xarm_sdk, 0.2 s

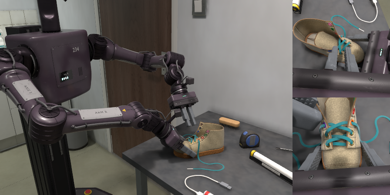R 605 115 23, 57 48 -67, 64 -77 0, 80. L 598 147 115, 52 -38 -77, -59 -81 0, 14. Base. Camera 888 -676 547, -48 81 -35, 87 50 -3
right.set_servo_cartesian([605.0, 115.0, 22.6, -179.6, -47.9, 39.7])
right.set_gripper_position(619)
left.set_servo_cartesian([598.4, 147.4, 115.0, 179.9, -39.9, -35.7])
left.set_gripper_position(108)
base.move(0.0, 0.0, 0.0)

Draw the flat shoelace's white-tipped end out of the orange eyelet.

right.set_servo_cartesian([605.0, 115.1, 22.6, -179.6, -47.8, 39.6])
right.set_gripper_position(542)
left.set_servo_cartesian([603.2, 144.2, 110.6, 179.8, -39.9, -34.7])
